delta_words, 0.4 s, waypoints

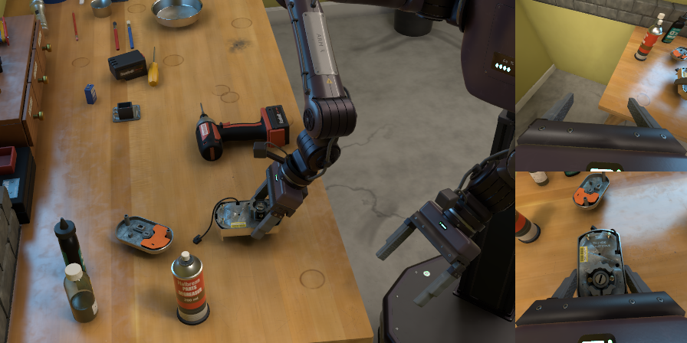R -31 1023 1023, -57 82 -4, -7 0 100, 79. L 214 931 788, -69 64 -33, -43 0 90, 101. Camera 1070, -2 66 75, 100 3 0

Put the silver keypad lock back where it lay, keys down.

R left 131 up 1 away 71 tipaway 0 close 10 L right 0
